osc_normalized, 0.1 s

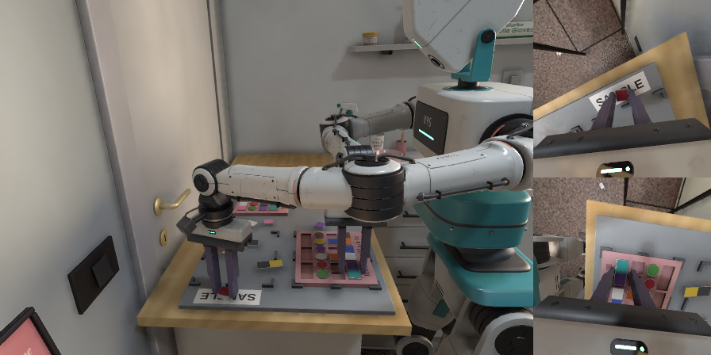R 331 146 35, 0 0 -100, 100 -1 0, 37. L 615 225 31, 0 0 -100, 95 -32 0, 31. Base. Camera 446 829 509, 10 -93 -34, -99 -9 -5

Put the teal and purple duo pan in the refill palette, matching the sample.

[0.000, 0.000, 0.000, 0.000, 0.000, 0.000, 0.42, -0.002, -0.001, -0.002, 0.000, 0.000, 0.000, 0.65, 0.000, 0.000, 0.000]
